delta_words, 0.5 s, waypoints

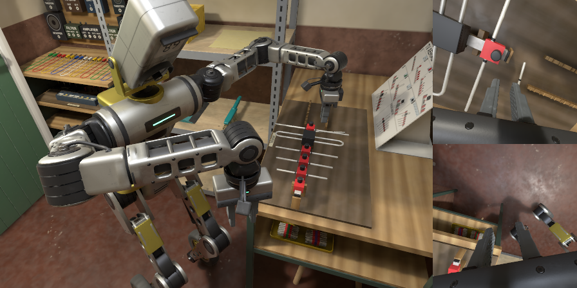R 29 536 421, 0 100 0, -98 0 -18, 35. L 359 621 929, 0 100 -1, 16 1 99, 18. Base. Camera 1547, -3 61 79, 100 5 0

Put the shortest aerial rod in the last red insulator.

R left 1 L right 12 down 40 away 39 ccw 1 B500500500
